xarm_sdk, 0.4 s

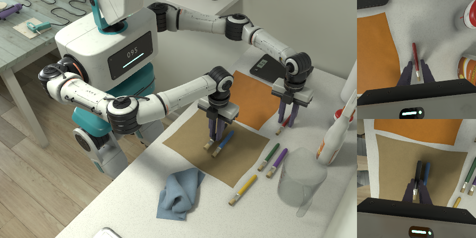R 478 44 945, 0 0 -100, 100 4 0, 16. L 636 274 925, 7 0 -100, 100 3 7, 29. Base. Camera 864 -595 1837, -44 51 -74, 77 64 -3
right.set_servo_cartesian([477.7, 44.1, 944.7, 179.8, -0.2, 92.1])
right.set_gripper_position(104)
left.set_servo_cartesian([636.1, 274.3, 925.5, 175.9, 0.2, 91.5])
left.set_gripper_position(191)
base.move(0.0, 0.0, 0.0)

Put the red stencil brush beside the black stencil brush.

right.set_servo_cartesian([477.9, 44.2, 940.0, 179.7, -0.2, 92.1])
right.set_gripper_position(0)
left.set_servo_cartesian([636.2, 274.2, 924.9, 175.9, 0.3, 91.5])
left.set_gripper_position(0)
base.move(0.2, 0.0, 0.0)
